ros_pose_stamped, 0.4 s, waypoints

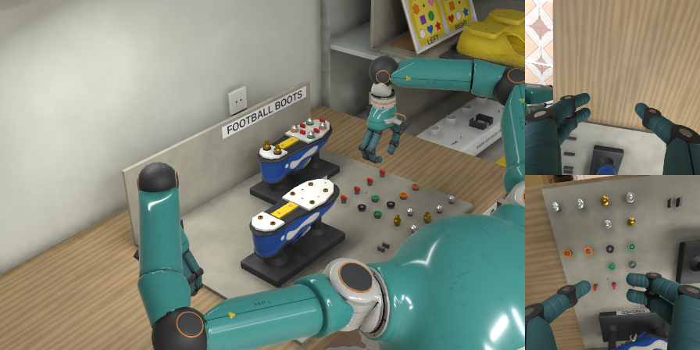R 547 -212 154, 0 -1 -100, -22 97 -1, 45, tips 0 -37 137, 12 25 131, -12 25 131. L 349 458 177, 0 -1 -100, 91 41 0, 62, tips 0 40 145, 12 -39 146, -12 -39 147. Base. Camera -741 850 1076, 76 -42 -50, -51 -86 -5
right_pose: {position: {x: 0.5473, y: -0.2123, z: 0.1538}, orientation: {x: 0.113, y: -0.994, z: 0.003, w: 0.000}}
right_gripper: {position: 0.0451}
right_thumb: {thumb_x: 0.0000, thumb_y: -0.0375, thumb_z: 0.1367}
right_index: {index_x: 0.0115, index_y: 0.0248, index_z: 0.1307}
right_middle: {middle_x: -0.0115, middle_y: 0.0248, middle_z: 0.1307}
left_pose: {position: {x: 0.3492, y: 0.4576, z: 0.1770}, orientation: {x: 0.545, y: 0.838, z: -0.003, w: 0.004}}
left_gripper: {position: 0.0623}
left_thumb: {thumb_x: 0.0000, thumb_y: 0.0404, thumb_z: 0.1451}
left_index: {index_x: 0.0115, index_y: -0.0391, index_z: 0.1464}
left_middle: {middle_x: -0.0115, middle_y: -0.0389, middle_z: 0.1466}
base: {forward: 0.0000, left: 0.0000, turn_left: 0.000}

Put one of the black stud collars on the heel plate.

right_pose: {position: {x: 0.5492, y: -0.1836, z: 0.1121}, orientation: {x: 0.163, y: -0.987, z: 0.000, w: 0.001}}
right_gripper: {position: 0.0289}
right_thumb: {thumb_x: 0.0000, thumb_y: -0.0237, thumb_z: 0.1295}
right_index: {index_x: 0.0115, index_y: 0.0211, index_z: 0.1307}
right_middle: {middle_x: -0.0115, middle_y: 0.0211, middle_z: 0.1307}
left_pose: {position: {x: 0.3492, y: 0.4576, z: 0.1769}, orientation: {x: 0.545, y: 0.838, z: -0.003, w: 0.004}}
left_gripper: {position: 0.0628}
left_thumb: {thumb_x: 0.0000, thumb_y: 0.0406, thumb_z: 0.1451}
left_index: {index_x: 0.0115, index_y: -0.0394, index_z: 0.1464}
left_middle: {middle_x: -0.0115, middle_y: -0.0393, middle_z: 0.1466}
base: {forward: 0.0002, left: -0.0002, turn_left: 0.000}
